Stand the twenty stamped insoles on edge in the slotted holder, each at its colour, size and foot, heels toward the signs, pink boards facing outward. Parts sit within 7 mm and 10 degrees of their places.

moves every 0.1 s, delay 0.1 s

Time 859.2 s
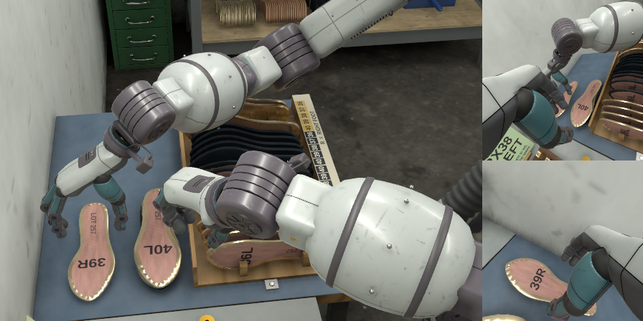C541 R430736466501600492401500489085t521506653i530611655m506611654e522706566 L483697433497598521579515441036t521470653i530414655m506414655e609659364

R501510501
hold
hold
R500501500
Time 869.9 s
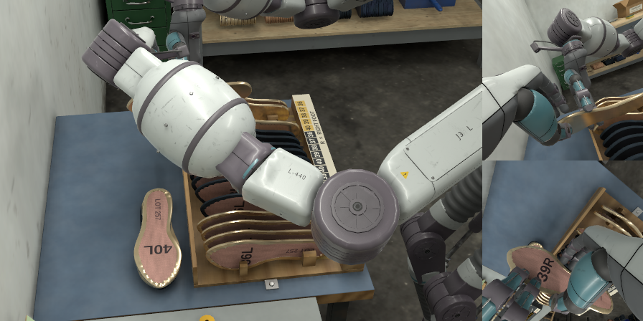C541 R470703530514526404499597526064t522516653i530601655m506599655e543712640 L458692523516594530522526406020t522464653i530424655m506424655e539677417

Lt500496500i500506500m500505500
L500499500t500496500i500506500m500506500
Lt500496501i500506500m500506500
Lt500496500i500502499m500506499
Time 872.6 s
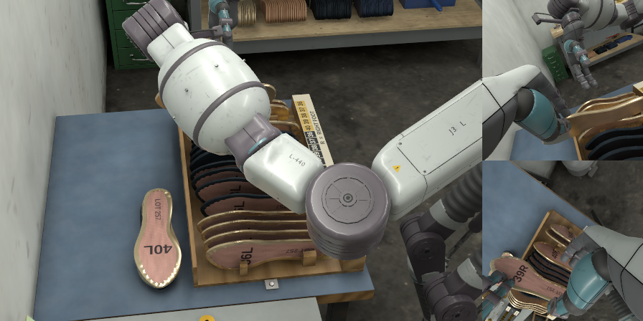C541 R492701568512526404493597525079t522508653i530607655m506607654e574705673 L473698540514598516518514403003t521456653i530434655m505433654e536677421

R536504535500498502500e550497518 L529512532493502502500
R535504533e550501512 L520508522495502501500
R534504533500499502500e551500510 L509502510
R528503527 L501500501500500500500
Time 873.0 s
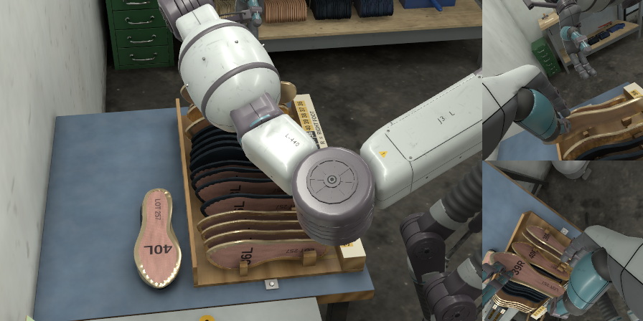C541 R506703584512526404489596524079t522508653i530607655m506607654e596702683 L484703552512599506515504401003t521456653i530434655m505433654e532676427

R515502514
R503500504
hold
hold
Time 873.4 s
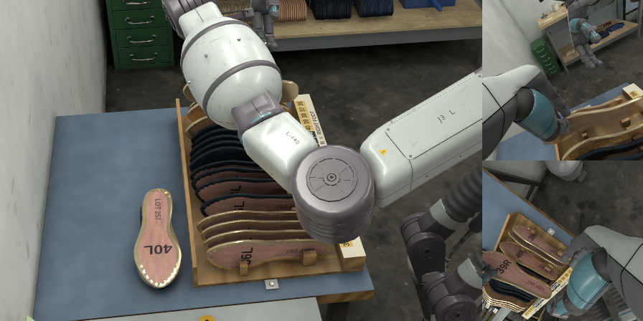C541 R514703591512526404488596524079t522508653i530607655m506607654e607702685 L484703552512599506515504401003t521456653i530434655m505433654e532676427

hold
R501500500 L501499500
R502500499 L501499500
L501499500
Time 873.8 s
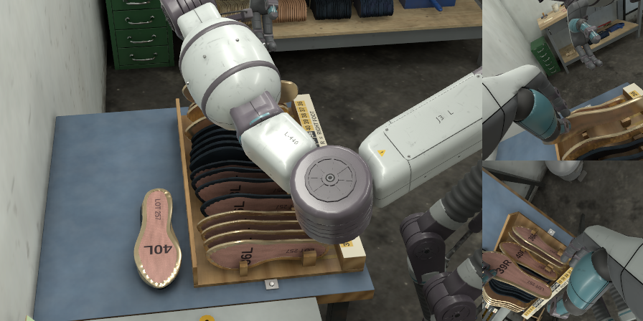C541 R513703591513526404488596524079t522508653i530607655m506607654e607702685 L484703552512599506515504401003t521456653i530434655m505433654e532676427

hold
hold
hold
Rt500503500i500498500m500497500 L506503502501499507500
Rt500506500i500495500m500493500 L512508503501498514500
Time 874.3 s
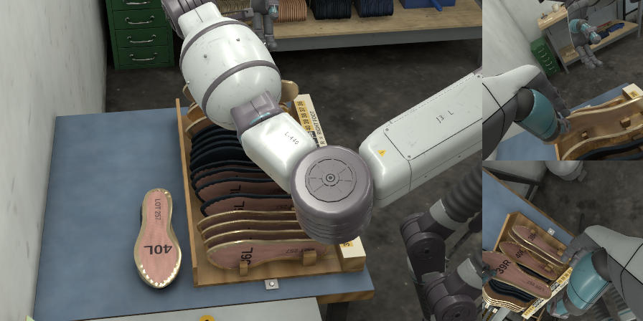C541 R514703591513526404488596524079t522508653i530607655m506607654e607702685 L484703552512599506515504401003t521456653i530434655m505433654e532676427

Rt500509500i500492500m500490500 L511518502501498511500
Rt500511500i500490500m500489500 L505524501501499505500
Rt500510500i500489500m500489500 L500526501
Rt500510500i500489500m500489500 L499520501
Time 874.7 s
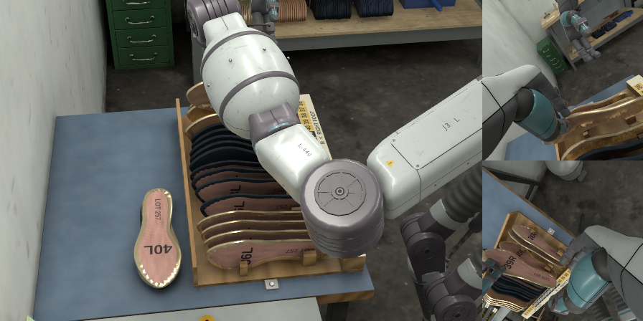C541 R514703591513526404488596524061t522517653i530599655m506597655e607702685 L487709553498600507516507402003t521456653i530434655m505433654e536680423

Rt500509500i500494500m500495500 L500514500500501500500
Rt500502500i500494500m500496500 L501512500500502500500e502503500
Rt500503500 L501513500500502500500e502502500
Ri500496499 L500513500
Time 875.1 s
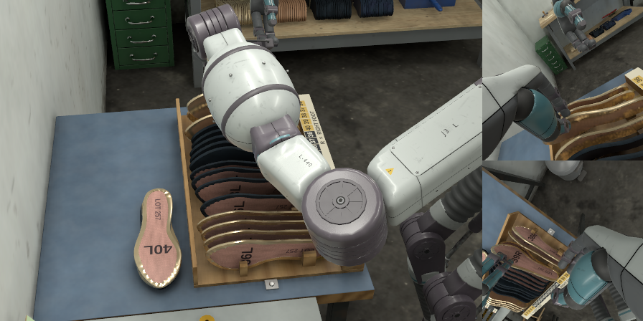C541 R514703591513526404488596524041t522527653i530589655m506588655e607702685 L487716554498600507515507401003t521456653i530434655m505433654e538683423

Rt500509498i500494498m500497499 L500514500
Rt500501500i500500499m500499500 L500512500
Ri500502501m500501500 L500508500
hold
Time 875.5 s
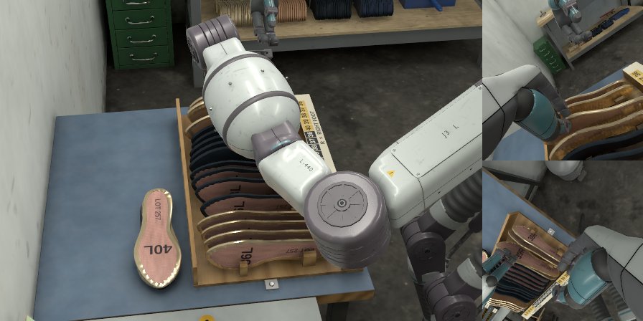C541 R514703591513526404488596524031t522532653i530583653m506585654e607702685 L487722554498600507514507401003t521456653i530434655m505433654e539685423

Rt500499500m500501500
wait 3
L500500499
hold
L499501500
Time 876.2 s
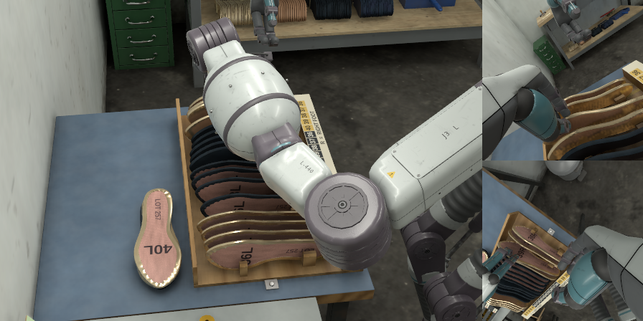C541 R514703591513526404488596524036t522530653i530586655m506586654e607702685 L487722553498600507514507401003t521456653i530434655m505433654e539686423

hold
L500500500
hold
R496499499499497503500 Lt500492498i500506498m500503499
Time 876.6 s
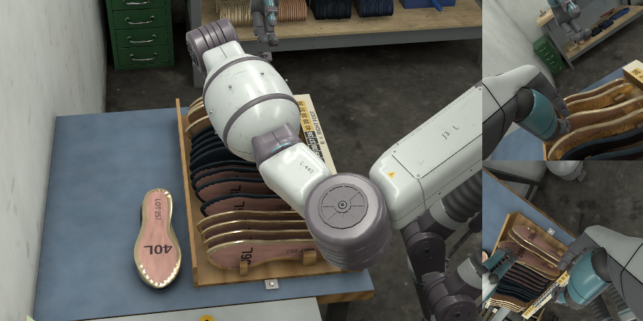C541 R514703591513526404488596524036t522530653i530586655m506586654e607702685 L487723553499600507514507401003t521456653i530434655m505433654e539686424

R489499498499492509500 Lt499500500i500501500m500501500
R483499498499489513500 Lt500501500i500499500m500499500
R481499498499488515500
R482499498499488515500 Lt500500499i500499500m500499500
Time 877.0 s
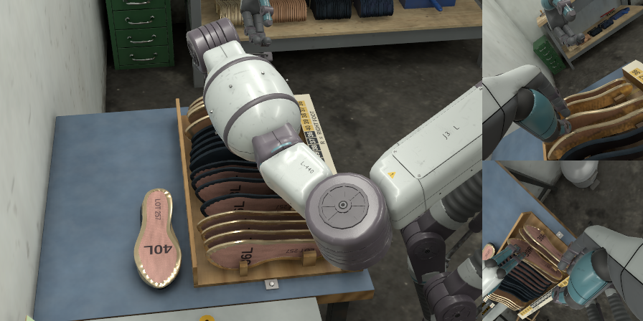C541 R509703590520527406473594521036t522530653i530586655m506586654e604703684 L487723553498600507514507401006t521459653i530433655m505432655e539686423

R482498497499488515500 Lt500501500i500499500m500498500
R482498497498488515500 Lt500504500i500495500m500495500
R482498497498488515500 Lt500508500i500488499m500489499
R482499498499488515500 L500492500t500510500i500486500m500487500
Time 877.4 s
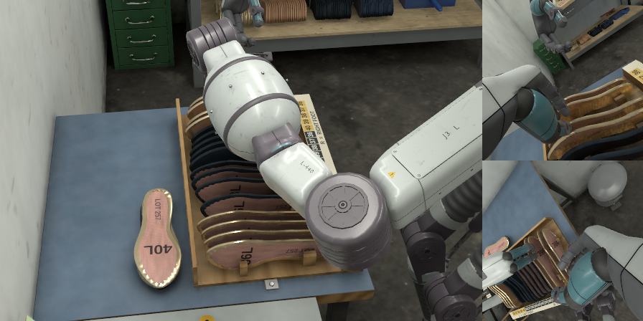C541 R502702589531530410450586511036t522530653i530586655m506586654e597705681 L487723553498600507514507401012t521461653i530429655m505428655e539686423

R482498498499489515500e484510490 L499478500t500511500i500487500m500487500
R482498497499489515500 L496471495500496500500t500511500i500489500m501489500
R482498497499488514500 L491477485500490499500t501511500i500489500m501489500
R482497496499488515500 L487487475500485499500t501511500i500489500m500489500
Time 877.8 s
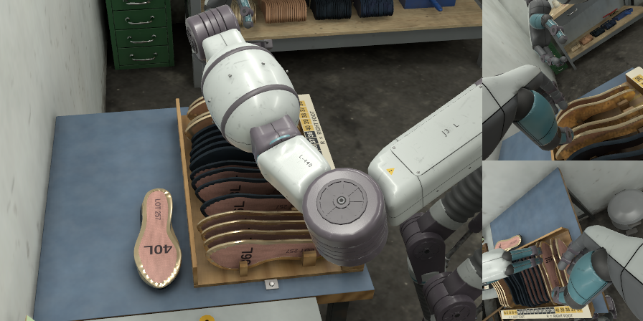C541 R495702588540536415432574499036t522530653i530586655m506586654e591709677 L486714552498600507518507402042t521474653i530413655m506412654e538683423

R482498496498488515500 L485498471499482499500t500511500i500489500m500489500
R483498495498488515500 L485504471499482500500t500511500i500489500m500490500e513496479
R482498496499488514500 L484505472499482500500t500512500i500489500m500490500e513497480
R483498495499488514500 L484505472500482500500t500512500i500489500m500489500e513499481
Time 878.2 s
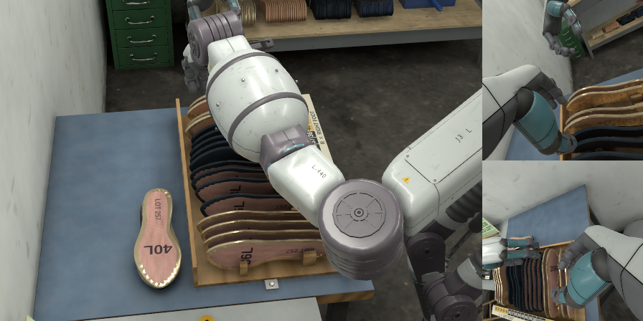C541 R488701586546542422420557484036t522530653i530586655m506586654e583711673 L480713540498600506541506409070t521488653i530398655m506398654e542680415

R483499494499488515500 L485507472500481500500t500511500i500490500m500489500
R483498492498488515500 L484505471499481500500t500511500i500490500m500489500
R483497492499488515500 L484505471499482500500t500511500i500490500m500489500
R484497492499488515500 L484505471499482500500t500509500i500491500m500491500
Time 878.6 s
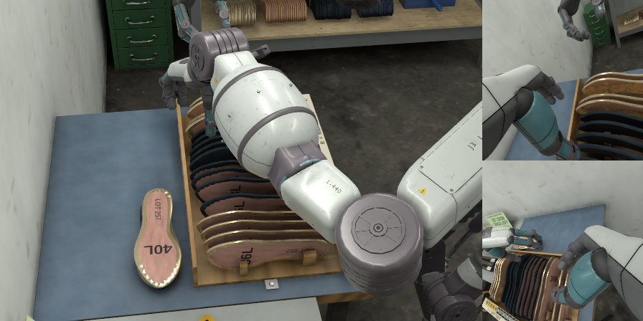C541 R481701584550551430414539467036t522530653i530586655m506586654e575713667 L473715528497600505564505424098t521503653i530384655m506384655e547681408

R484498491499488515500 L485506472499482499500t500504500
R484498490498488514500 L485505472499482500500
R484498488498488514500 L484505472499482500500t500498500
R484498488499489515500 L484505472499481500500t500498500
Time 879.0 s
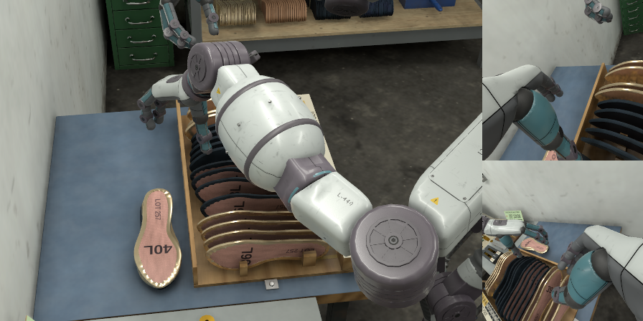C541 R475700580550559437415520451036t522530653i530586655m506586654e567714661 L467718516497600504582504443111t521509653i530377655m506377655e552682404

R484497487499488515500 L484506472499481500500e505499494
R485498486499488515500 L485506472499482500500e504499495
R485498484499488515500 L484505471498482500500
R485498483499488514500 L484506472498482499500
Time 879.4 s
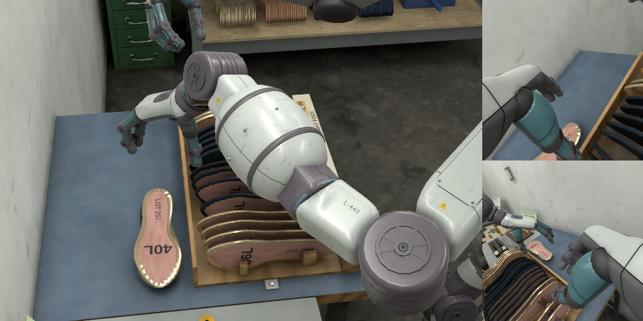C541 R468700574546569444423501437036t522530653i530586655m506586654e559715654 L461720504498600502594503467110t521507653i530377655m506377655e554682401

R485497482499488514500 L484505472499482500500
R485498482499488515500 L484506472499482500500
R486498480498488515500 L485508471499481500500
R486497480498488515500 L487515476499484500500
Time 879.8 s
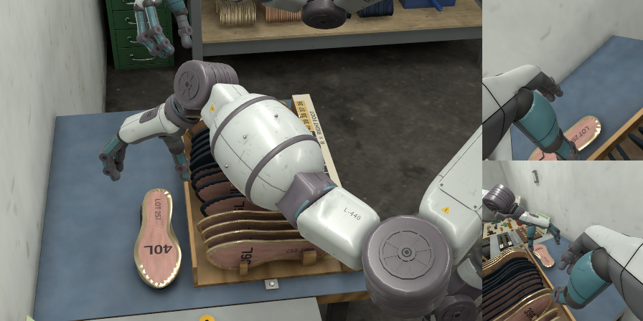C541 R462699567540577450437484424036t522530653i530586655m506586654e551715646 L455722492498600501600502492110t521507653i530377655m506377655e556684400

R487498480499488515500 L492526484499489500500e503508502
R486499481499488515500 L496527491499495500500
R486498480499488514500 L499514497499498500500
R486498480499488514500
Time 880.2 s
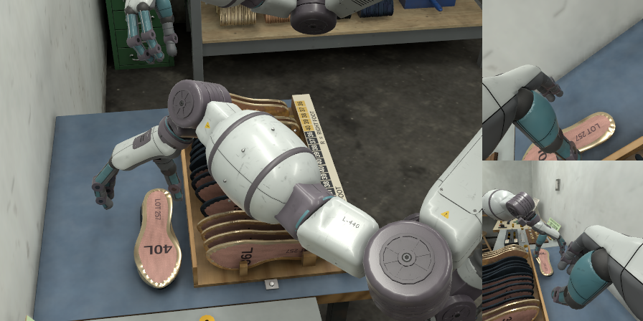C541 R456699559532583455456471415036t522530653i530586655m506586654e543714638 L452731486499600500600501506110t521507653i530377655m506377655e557687401

R486497480499488515500
R487498481499488515500
R487499480499488515500
R486498480499488515500
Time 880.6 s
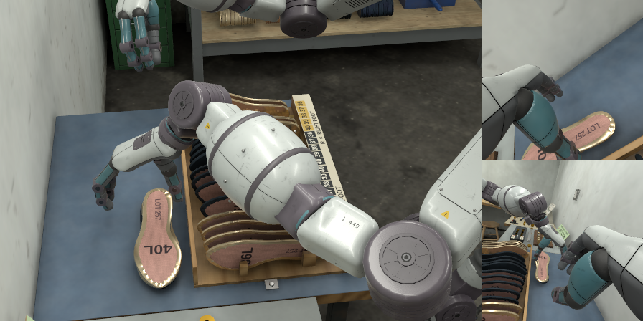C541 R450698550522588457478462410036t522530653i530586655m506586654e536712630 L452731486499600500600501507110t521507653i530377655m506377655e557687401

R486499480499488515500
R486499481499488515500
R486499481499488515500
R489498485499490511500
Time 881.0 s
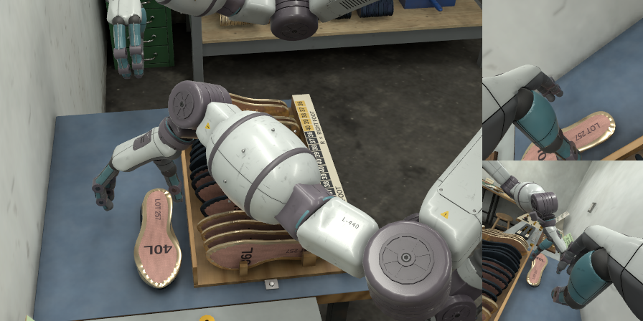C541 R444697542510590458503457410036t522530653i530586655m506586654e529708622 L452731486499600500600501507110t521507653i530377655m506377655e557687401

R495499492500495506500
R499500499
hold
hold
